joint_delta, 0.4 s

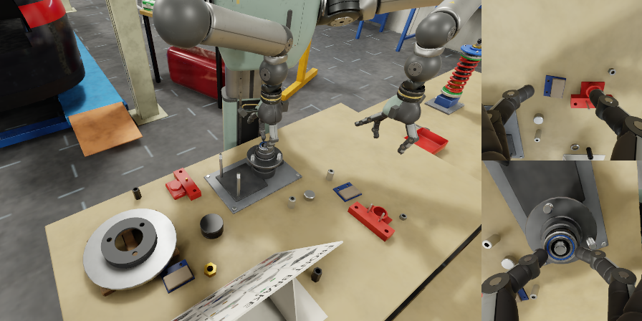R joints 102 3 -107 134 -70 -3 29, 268 -4 147, 0 -1 -100, -98 -18 0, 32, tips 0 -26 145, 23 101 130, 0 24 146, -23 102 130. L joints 128 69 -133 134 -77 4 -6, 372 344 191, 0 2 -100, 91 41 1, 68, tips 0 44 145, 23 -102 129, 0 -42 147, -23 -103 129. Torso joints 798. Base. Camera 968 -192 707, -73 11 -67, 14 99 1

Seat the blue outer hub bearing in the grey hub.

R500500500500500500500487t500506499i500501499m500493499r500502499 L500500500500500500500499t500500500i500501500m500500500r500501500 B500500500
